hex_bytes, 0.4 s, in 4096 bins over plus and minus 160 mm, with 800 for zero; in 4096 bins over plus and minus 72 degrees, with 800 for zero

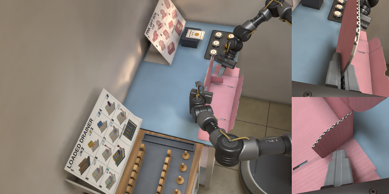R 263 1506 1121, -46 68 -57, -78 0 62, 0. L 142 1326 912, 28 50 82, 95 1 -32, 3. Base. Camera 2382, -11 83 55, 99 13 0

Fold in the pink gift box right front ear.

68963367C83A8007CAFED800800800800800800FF2800800800
